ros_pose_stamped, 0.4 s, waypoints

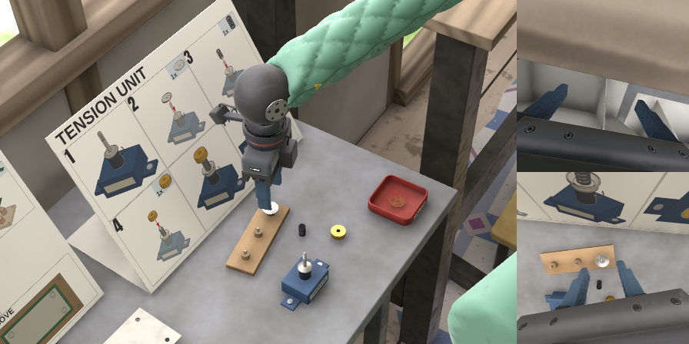R 605 -237 68, 0 0 -100, 29 -96 0, 46. L 912 138 197, 0 0 -100, 0 -100 0, 110. Camera 35 500 1096, 43 -54 -73, -81 -58 -5
right_pose: {position: {x: 0.6047, y: -0.2365, z: 0.0677}, orientation: {x: 0.989, y: 0.149, z: 0.000, w: 0.001}}
right_gripper: {position: 0.0455}
left_pose: {position: {x: 0.9123, y: 0.1377, z: 0.1967}, orientation: {x: -1.000, y: 0.000, z: 0.001, w: 0.002}}
left_gripper: {position: 0.1100}

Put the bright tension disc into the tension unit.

right_pose: {position: {x: 0.6055, y: -0.2358, z: 0.0307}, orientation: {x: 0.989, y: 0.148, z: 0.000, w: 0.001}}
right_gripper: {position: 0.0415}
left_pose: {position: {x: 0.9131, y: 0.1381, z: 0.1958}, orientation: {x: -1.000, y: 0.000, z: 0.000, w: 0.001}}
